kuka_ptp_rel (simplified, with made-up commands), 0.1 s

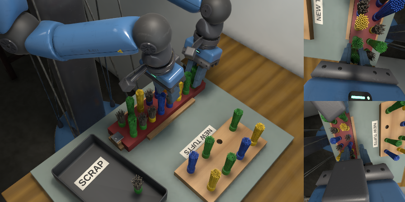R joints -31 0 110 13 -102 -58, 375 15 956, -1 24 -97, 100 4 0, 33. L joints -3 -14 110 14 -94 96, 347 149 880, 1 -24 -97, -100 -3 -1, 23. Torso joints 800. Base. Camera 717 -353 1549, -46 42 -78, 68 74 0

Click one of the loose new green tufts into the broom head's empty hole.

R: PTP_REL {A1 0.11, A2 -0.07, A3 0.09, A4 0.05, A5 -0.01, A6 -0.09}
L: PTP_REL {A1 -0.16, A2 -0.01, A3 0.05, A4 -0.05, A5 0.00, A6 0.16}
L: GRIP(0.0)
